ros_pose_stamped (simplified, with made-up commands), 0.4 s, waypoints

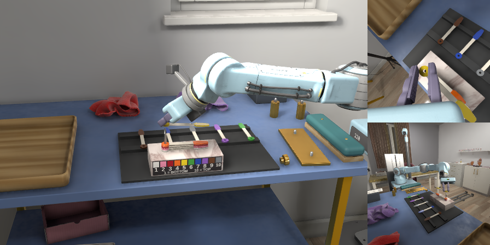R 839 128 140, 59 -42 -69, -61 -80 -3, 19. Camera 960 1059 547, -16 -90 -41, -99 17 1
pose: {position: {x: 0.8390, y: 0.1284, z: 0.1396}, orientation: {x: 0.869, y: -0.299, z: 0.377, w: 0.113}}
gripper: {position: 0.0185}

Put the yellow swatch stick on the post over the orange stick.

pose: {position: {x: 0.8376, y: 0.1289, z: 0.1212}, orientation: {x: 0.870, y: -0.299, z: 0.377, w: 0.113}}
gripper: {position: 0.0127}
